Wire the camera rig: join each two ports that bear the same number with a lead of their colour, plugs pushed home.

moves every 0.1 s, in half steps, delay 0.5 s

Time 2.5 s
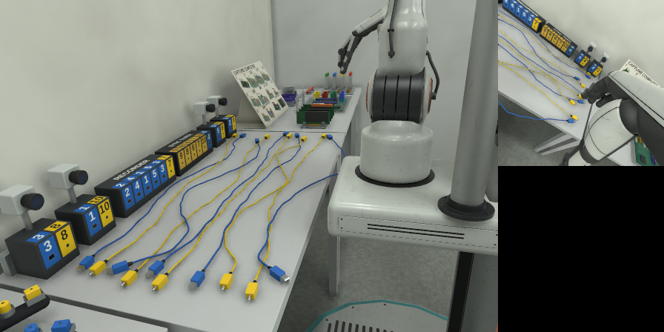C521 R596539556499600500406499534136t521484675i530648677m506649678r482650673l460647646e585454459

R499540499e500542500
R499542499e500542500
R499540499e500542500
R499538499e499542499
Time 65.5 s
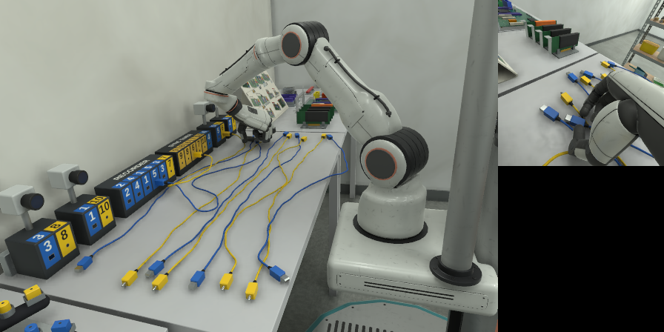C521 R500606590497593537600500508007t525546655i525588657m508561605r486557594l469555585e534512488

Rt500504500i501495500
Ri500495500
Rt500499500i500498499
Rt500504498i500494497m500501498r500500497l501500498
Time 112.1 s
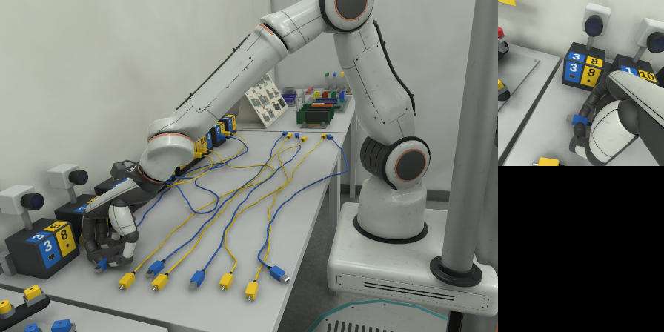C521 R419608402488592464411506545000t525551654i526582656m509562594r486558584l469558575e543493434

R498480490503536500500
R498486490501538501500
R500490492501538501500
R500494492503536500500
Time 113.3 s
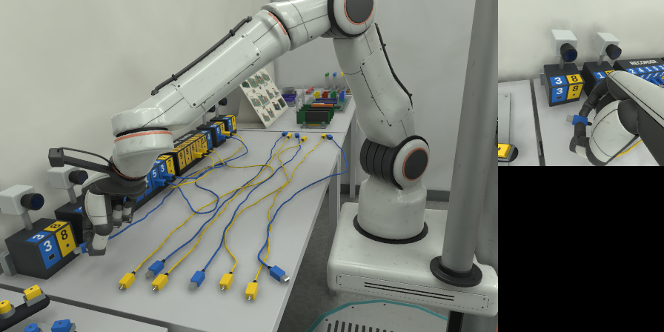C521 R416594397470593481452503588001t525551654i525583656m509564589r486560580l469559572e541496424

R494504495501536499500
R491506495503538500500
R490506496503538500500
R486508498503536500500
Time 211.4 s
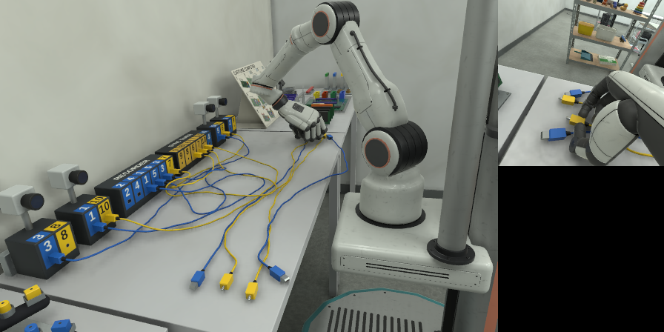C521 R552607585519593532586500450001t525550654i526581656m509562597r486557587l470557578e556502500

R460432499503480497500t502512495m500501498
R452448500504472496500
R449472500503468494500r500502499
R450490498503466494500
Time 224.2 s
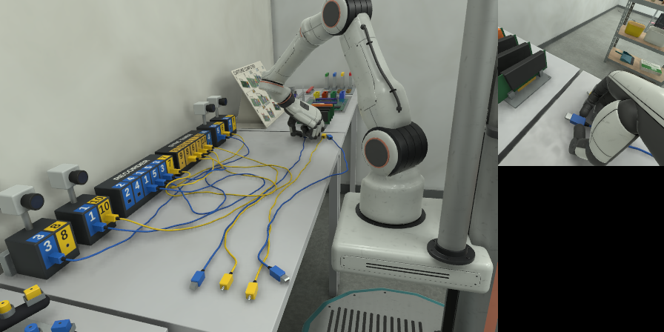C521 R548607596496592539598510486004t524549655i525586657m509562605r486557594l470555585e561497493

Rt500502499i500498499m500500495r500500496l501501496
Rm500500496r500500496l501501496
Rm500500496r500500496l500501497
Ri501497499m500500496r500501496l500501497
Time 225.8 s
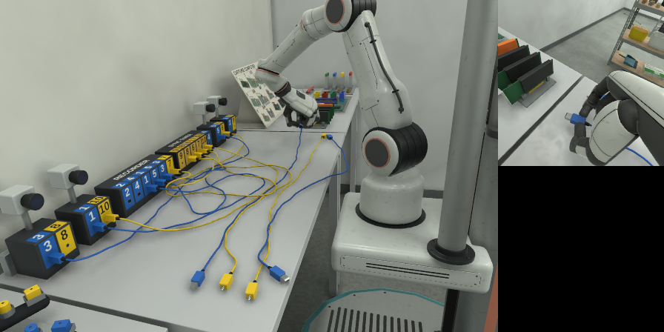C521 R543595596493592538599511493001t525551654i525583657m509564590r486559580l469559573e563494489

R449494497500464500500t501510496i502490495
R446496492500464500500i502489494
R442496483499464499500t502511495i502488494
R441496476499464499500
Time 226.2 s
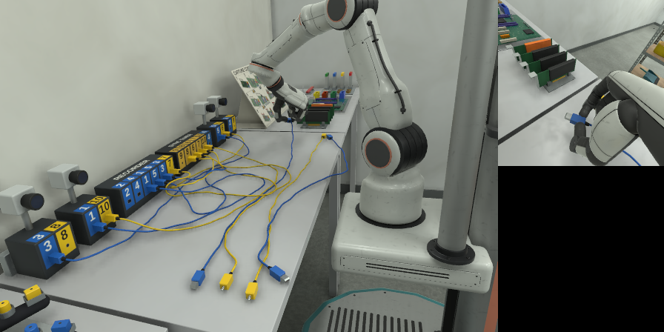C521 R531591598485593534598508519001t525551654i525583657m509564589r486561580l469559572e562493486

R436498467500464500500
R434500460500464500500
R429500447499464499500
R427502437499464499500
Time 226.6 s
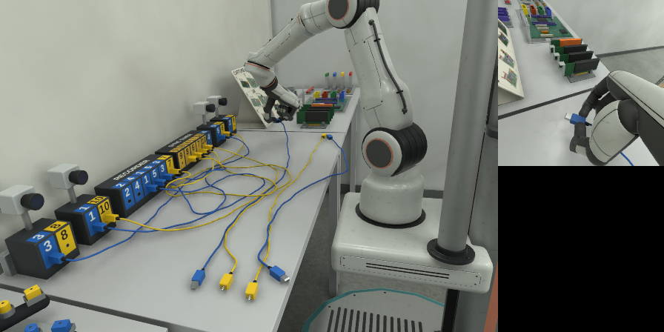C521 R519590597478594528589507544001t524551654i526583657m509564589r486561580l469559572e562493483

R427502432497466500500t501509497i501490495r499500499
R427504429497468500500t501510496i502489494
R424506429497468500500t501511496i502488494
R424510435497468500500
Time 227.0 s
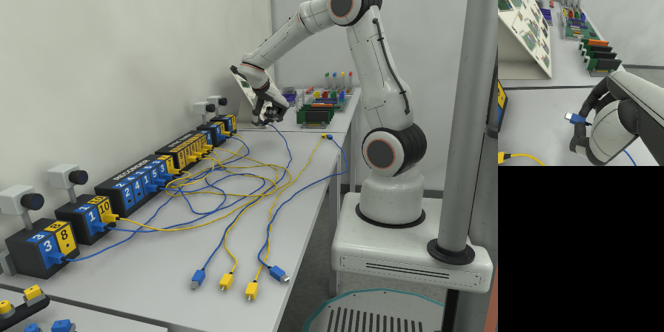C521 R505591590474594521574506566000t525551654i526583657m509564589r486561580l469559572e563491479

R424518453497470500500
R421526472497474500500
R434528492499482501500
R453524504499488501500
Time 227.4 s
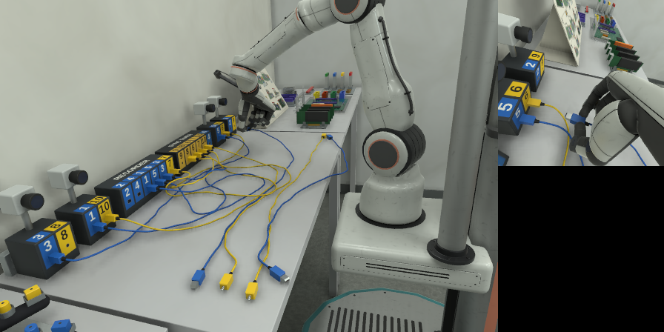C521 R489591576471595513555506583001t525551654i525583657m509564589r485561579l469559572e563490474

R478512507499494501500
hold
Rt501509496i502489494
R503498500t501505498i501493496m500501499
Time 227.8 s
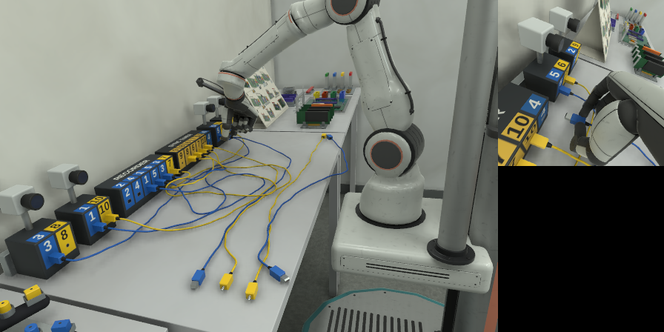C521 R472595565471595505536506593000t524551654i525583657m509564589r485561579l468559572e559491474

Rt501503499i501494497
hold
R503498500t501504499
R504498501m500500501
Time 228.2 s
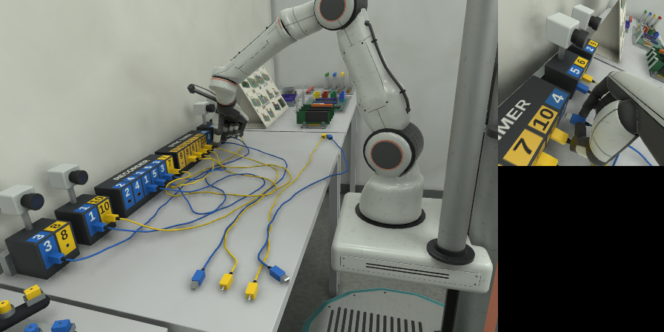C521 R465599565471596503531507595000t524552654i525583657m509564589r485561579l468559572e554493477

hold
hold
R501498499
hold
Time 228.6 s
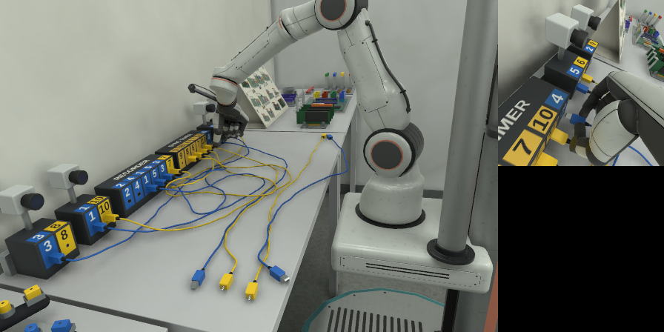C521 R465599566470595503531507595002t525550654i525583657m509565588r485561579l468559572e554493477

R500498500500498500500
R495498503501494499500
R490498505
R490498505
R493498502
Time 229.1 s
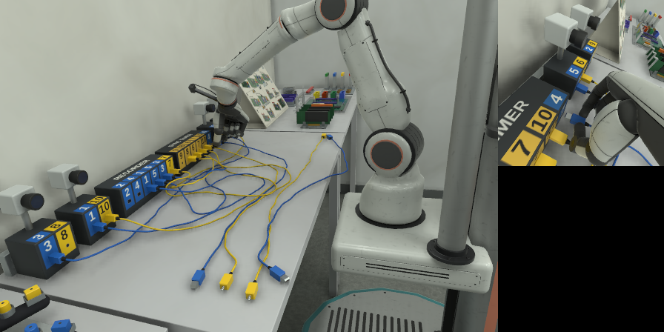C521 R465599566470595503531507595002t525550655i525583657m509565589r485561579l468559572e555493477

R493498502
R493498502
R492498503
R490498502t501506498
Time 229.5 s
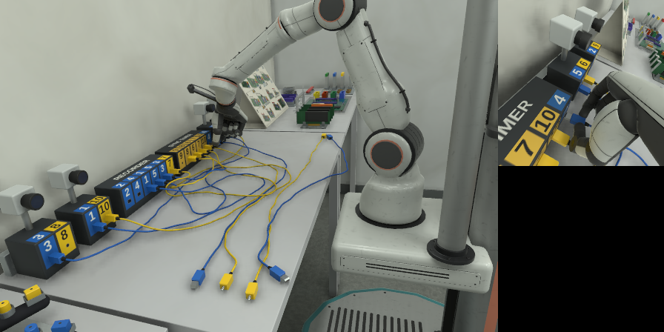C521 R464599566471596502528506596002t525550655i525583657m509565589r485561579l468559572e554493477

Rt501507497i501493496
R497498500t502508497i502492496
Rt502509496i502490495
Rt502511495i502489494
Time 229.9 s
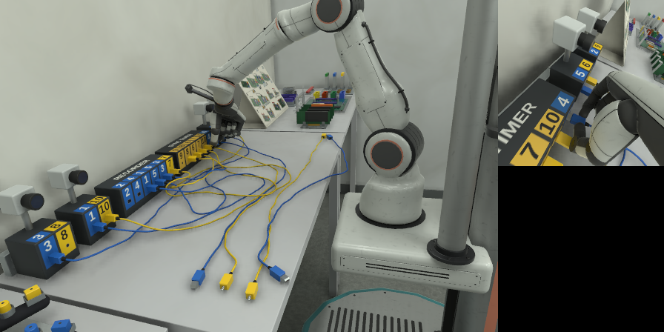C521 R462599567471596502528506596002t524550655i525583657m509565589r485561579l468559572e552494478

Rt502508497i502491496
R500498500t501503499i501497499
R501498499t500499500i500501500
Rt500498500
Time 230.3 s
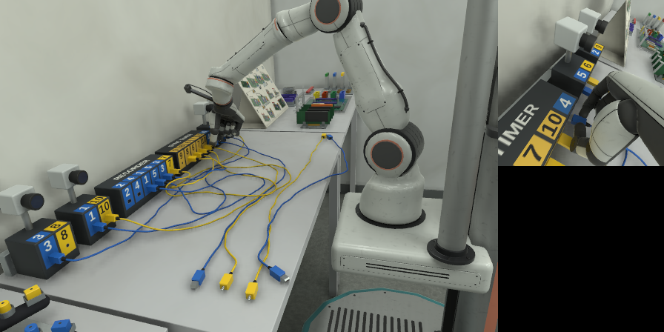C521 R461599567471596502528506596002t524551654i526583656m509565589r485561579l468559572e552494478

R503498497t500498500i499502500
R515498495502504504500t501497500i500502500
R528500490503508508500t500497500i500503499
R529502491503510511500m500499502r500499502l500499502
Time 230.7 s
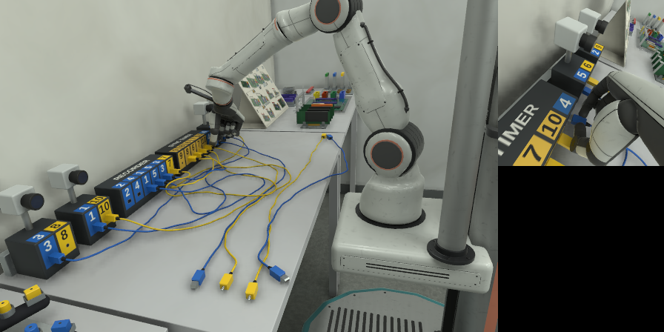C521 R461599568470596503528506596002t524550654i526583657m509565589r485561579l468559572e552494478

R521502495503508511500t500499500i500501500m500499508l501496504
R511502497m500499508r500497509l501499506
Rm500500509r500498506l502497506
Rm500499507r501496506l501499507
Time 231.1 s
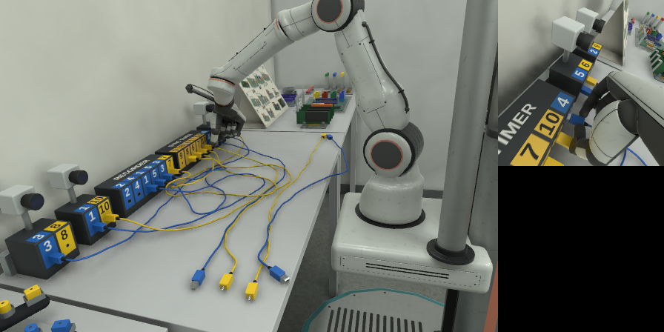C521 R463599567469595504530506595006t524548654i525586657m509565589r485561579l468559572e553494478

Rm500500503r501498505l501499506
Rt500503500i500497500m500499505r500500506l501500505
Rt500505500i500495500
Ri500495500
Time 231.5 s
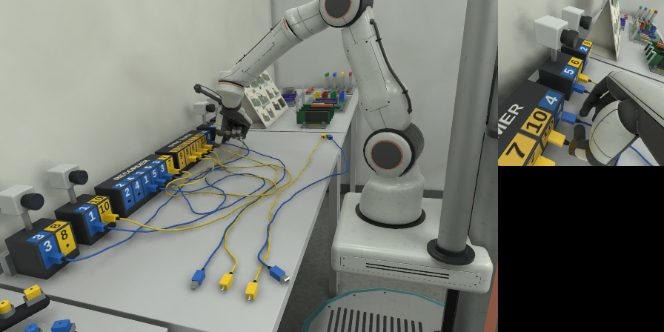C521 R467599566463593507534506594008t524546654i525587657m509563597r486558585l469557577e557492475

Rt500503500i500495500
Rt500502500i500495500
Rt500503500i500495500
Rt500503500i501494499
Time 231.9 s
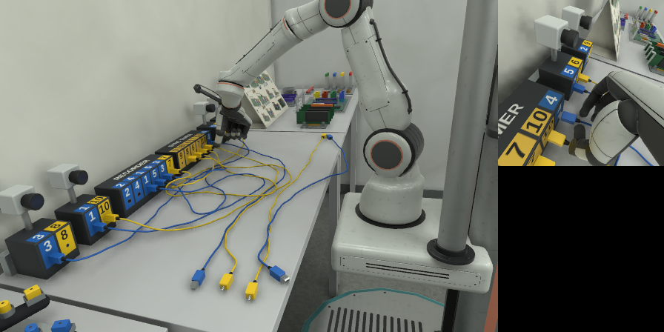C521 R466599566463593507534506594005t524548654i525586657m509562604r486556592l470555584e557492475

Rt500504500i501494499
Rt500504500
Rt500504500
Rt501503498i501496498m500500499l500501499
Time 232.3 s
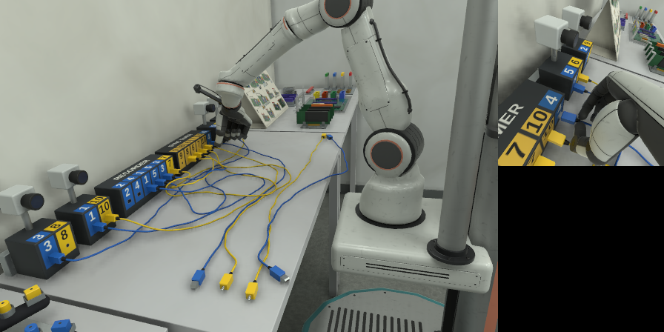C521 R466599566463593507534506594000t524552654i526580657m509562605r486557593l470555585e557492475

Rt502511494i502488493m500500496r500501497l500501497
Rt503518488i504481487m500499495r500500496l501500496
Rt503521487i504480486m500500495r500500496l501501496
Rt504522487i505479486m500500495r500500496l501501496
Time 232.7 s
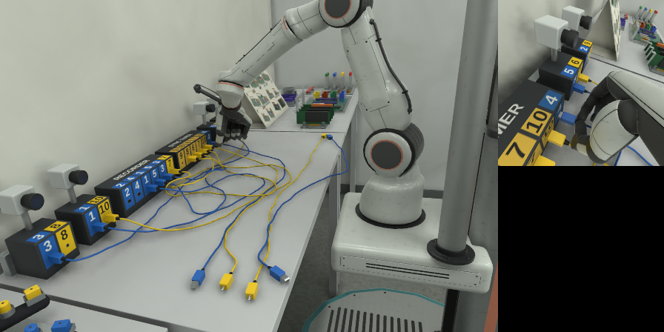C521 R466599566463593507534506594000t524555655i527576657m509562605r486557593l470555585e557492475

Rm500500496r500500496l501501496
Rm500500496r500501496
Rm500500496r500501496l500501497
R499498499m500500496r500501496l500501497
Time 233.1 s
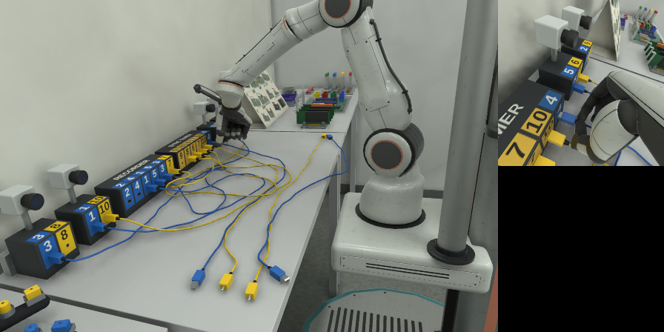C521 R466599566463593507534506594000t524555655i526575657m509561601r486557590l470556582e557492475

R491496498m500500496r499501496l500501497
R483494495
R477494496m500501497r499502498l500501498
R476498497
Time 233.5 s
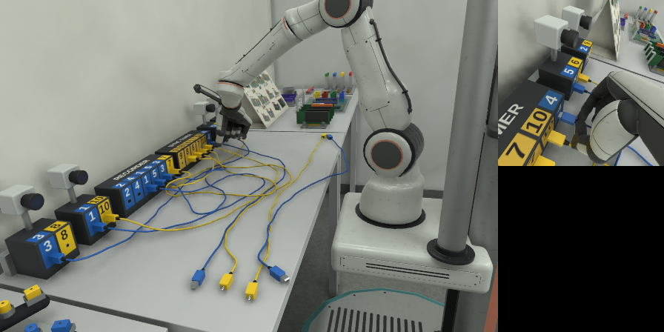C521 R467599566464593507534506594000t524555655i526575657m509562596r486557585l470557577e557492475

Ri505478486m500502498r500502499l500501499
R483498498501498501500
R483498498
hold
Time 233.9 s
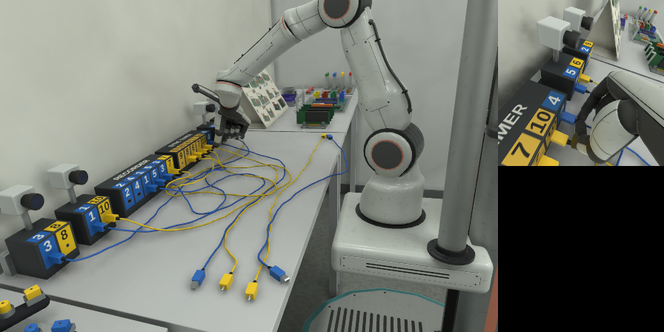C521 R465599566464593507534506594000t524556655i526576657m509562591r486558581l469558574e556492475

R484498497i505477485
R491498498500498500500t504513492i504484489m500499504r500500502l501499502
R500498500t502500498i501499495m500497510r500498509l501498503
R501498499t502490500i499509498m500497512r500498507l501497510
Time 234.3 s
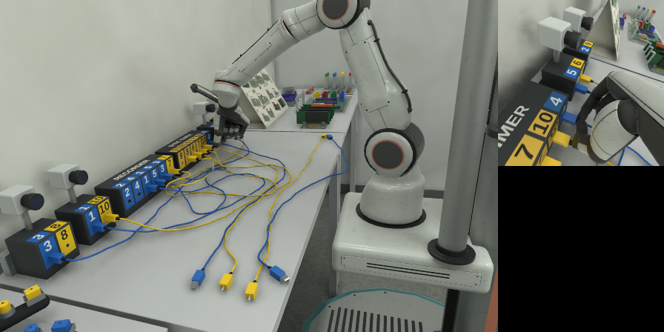C521 R464599566464593508536506593000t523557654i526577658m509564589r486560580l469560572e555493476

R501498499500500500500t502488501i499511499m499500511r500498510
Rt500489502i498511501r500499507l500499506
Rt500496501i500504501m500500503r500499504l500500503
Rm500500502r500500502
R501498499t500501500i500499500l501499501
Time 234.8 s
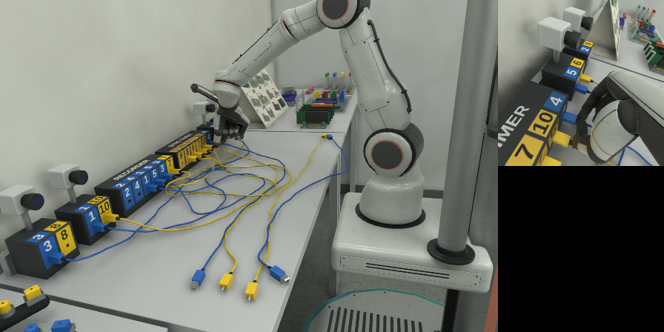C521 R464599566463593507535506593000t524556653i526578656m509561596r486559586l469558575e555493476

R503496497
R512478495
R523460486500498500500i500499500
R531448463501492501500
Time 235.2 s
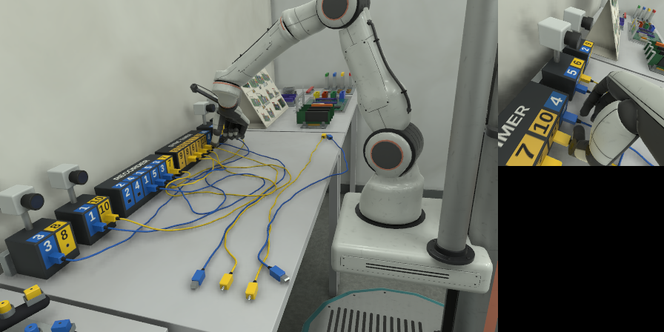C521 R464599566463593508536506593009t525545655i525589657m509561604r486557593l469556584e555492476

R532450435501484501500
R519466410503476500500
R506488395503470500500
R500500390501468501500
R500502390500468500500
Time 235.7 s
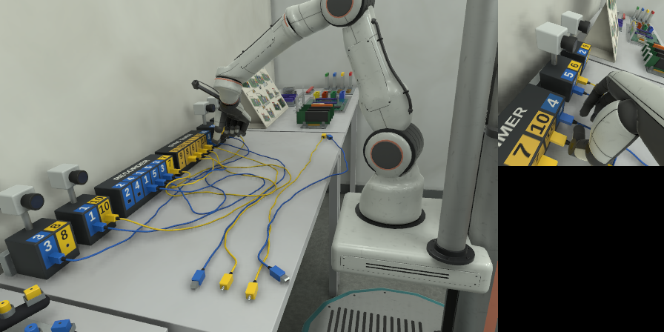C521 R467595564463593507535506593008t525546655i525588656m509561605r486557594l470555584e559491473

R498502388500468500500
R497502387499468501500
R498502388499466501500
R498502388500466503500
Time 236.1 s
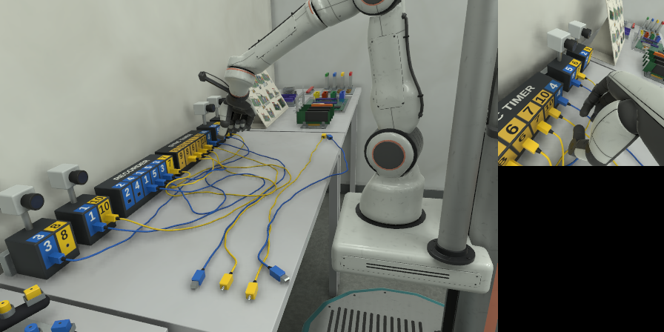C521 R471588547462592504519504598008t525546655i525588657m509561605r486557594l470555584e573487462

R497502390501466501500
R497502387500466500500
R497502390499466501500
R497504390499466501500
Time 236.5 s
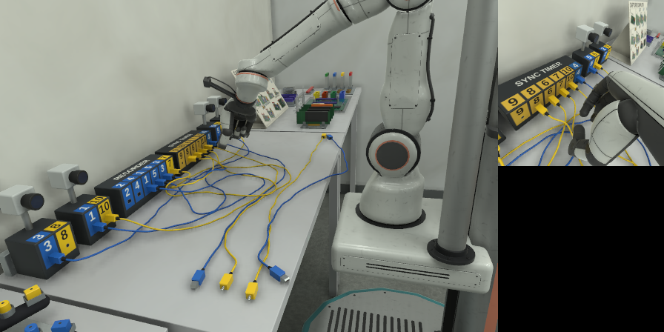C521 R470588523461592497497502600008t525546655i525588657m509561605r486557594l470555584e586486455

R497504387500466500500
R495502388500466500500
R495502388499466501500
R497504387499466501500
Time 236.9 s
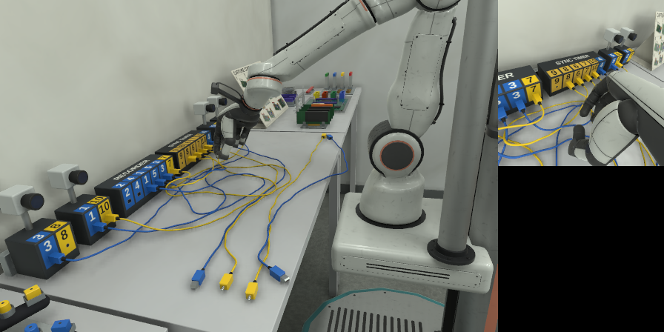C521 R470588498462592490473499596008t525546655i525588657m509561605r486557594l470555584e598488453

R497504387500466500500
R495502388500466500500
R495502388499466501500
R495504388497466500500
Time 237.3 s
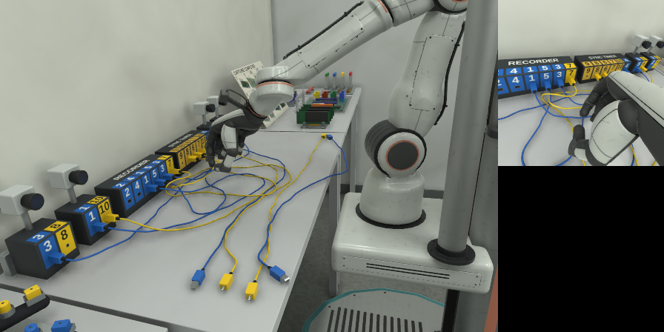C521 R470589474464592483451497587008t525546655i525588657m509561605r486557594l470555584e606489456

R495504386500466500500
R495504386500466500500
R497508390499466501500
R496514391499466501500
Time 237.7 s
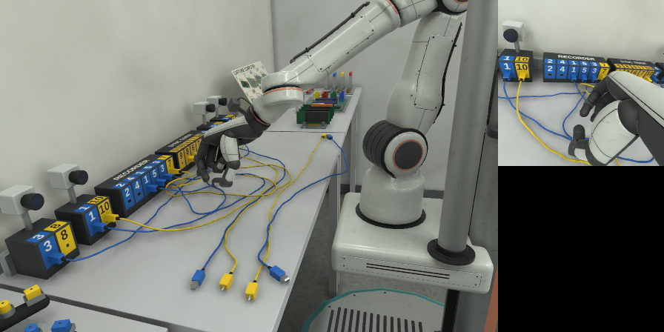C521 R469589450468592477432494573008t525546655i525588657m509561605r486557594l470555584e607490462

R498526394500466500500
R499536400500468500500
R500536419499474501500
R501530445499480501500
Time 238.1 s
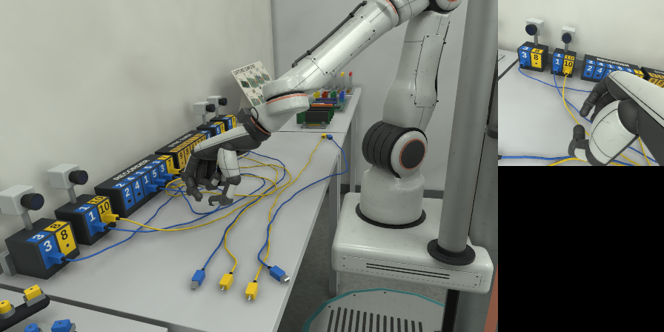C521 R469590426474592472417493555008t525546655i525588657m509561605r486557594l470555584e600488464

R501516472
R501504490497496500500
hold
hold
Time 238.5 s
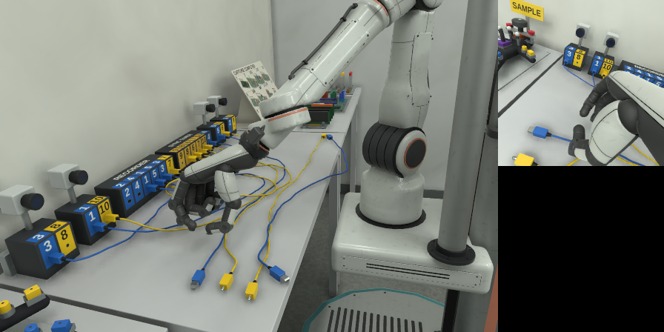C521 R469595403481593468406492533008t525546655i525588657m509561605r486557594l470555584e589487461

hold
hold
R499498501
R497498503
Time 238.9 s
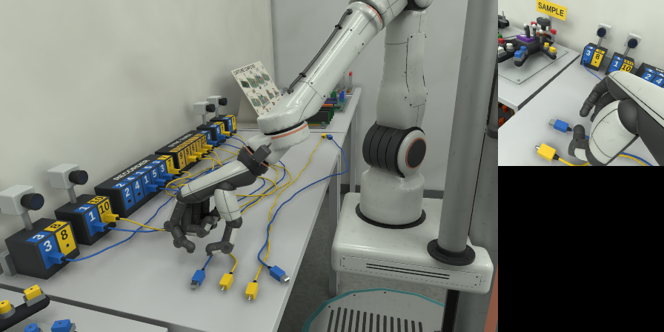C521 R469599395483593467403491525008t525546655i525588657m509561605r486557594l470555584e584486458

hold
hold
hold
R504504487
R503510473
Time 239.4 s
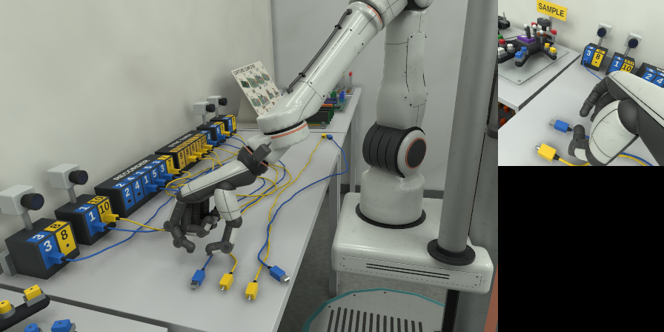C521 R469599395483593466403491524008t525546655i525588657m509561605r486557594l470555584e584486458

R501518469499500501500
R503522473
R503524484
R501520496
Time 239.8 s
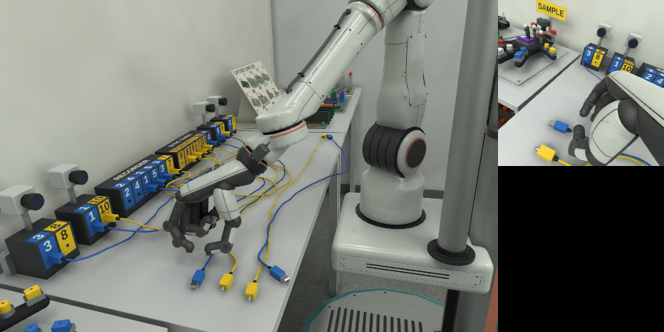C521 R468599395483593466403492525008t525546655i525588657m509561605r486557594l470555584e584486458

R501512501
R500504503
R495500503
R488500505
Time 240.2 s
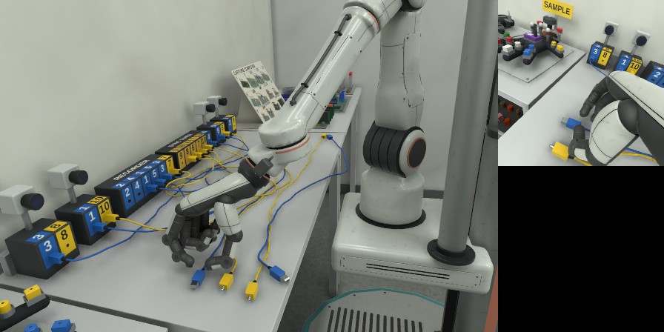C521 R469603388483592466403491524008t525546655i525588657m509561605r486557594l470555584e579486455

R478500507500504500500
R471500509499512499500
R471504506498520496500
R479506503498524496500
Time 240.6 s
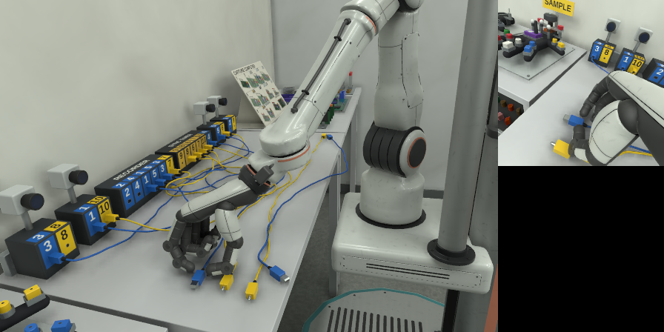C521 R469606388483592465403491524008t525546655i525588657m509561605r486557594l470555584e577486453

R493504499500516497500
R504500501
R507498501
hold
